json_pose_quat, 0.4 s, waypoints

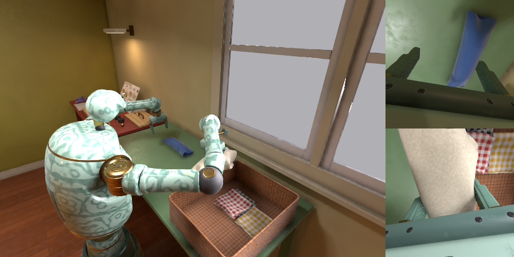R 520 -258 238, 15 -6 -99, 21 -97 10, 72. L 552 369 166, 14 0 -99, 99 1 14, 103. Base. Camera -69 -872 819, 54 73 -43, 80 -60 0
{"right": {"position": [0.520, -0.258, 0.238], "rotation": [0.040, 0.991, 0.108, 0.072], "gripper": 0.072}, "left": {"position": [0.552, 0.369, 0.166], "rotation": [0.049, 0.702, 0.709, 0.049], "gripper": 0.103}, "base": [0.000, 0.000, 0.000]}

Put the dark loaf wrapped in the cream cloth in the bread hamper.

{"right": {"position": [0.514, -0.269, 0.238], "rotation": [0.043, 0.995, 0.064, 0.069], "gripper": 0.070}}
